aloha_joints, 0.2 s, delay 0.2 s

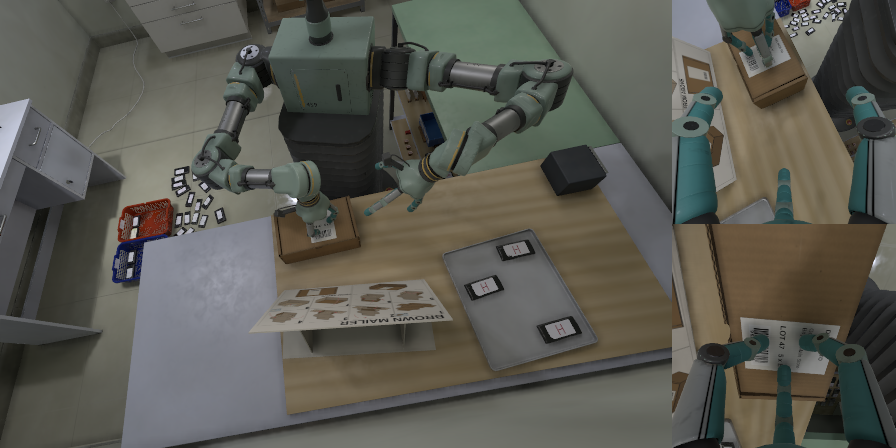R joints 86 8 -77 95 -139 129 46, 458 34 949, 0 0 -100, -100 9 0, 40, tips 0 -28 147, 24 14 147, -24 14 147. L joints 123 67 -110 115 -72 81 -136, 408 227 1059, 0 -59 -81, -90 -35 25, 142, tips 0 82 147, 71 -41 146, -71 -41 147. Torso joints 321. Base. Camera 824 261 1785, -40 -19 -90, -17 98 -13
[2.139, 1.169, -1.928, 1.999, -1.258, 1.411, -2.378, 1.00, 0.000, 0.082, 0.147, 0.071, -0.041, 0.146, -0.071, -0.041, 0.147, 1.507, 0.135, -1.346, 1.652, -2.421, 2.243, 0.796, 0.28, 0.000, -0.028, 0.147, 0.024, 0.014, 0.147, -0.024, 0.014, 0.147, 0.321, 0.000, 0.000, 0.000]

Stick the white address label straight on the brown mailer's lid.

[2.141, 1.170, -1.927, 2.001, -1.259, 1.411, -2.376, 1.00, 0.000, 0.082, 0.147, 0.071, -0.041, 0.147, -0.071, -0.041, 0.147, 1.524, 0.103, -1.328, 1.561, -2.445, 2.270, 1.021, 0.28, 0.000, -0.028, 0.147, 0.025, 0.014, 0.147, -0.024, 0.014, 0.146, 0.321, 0.000, 0.000, 0.000]
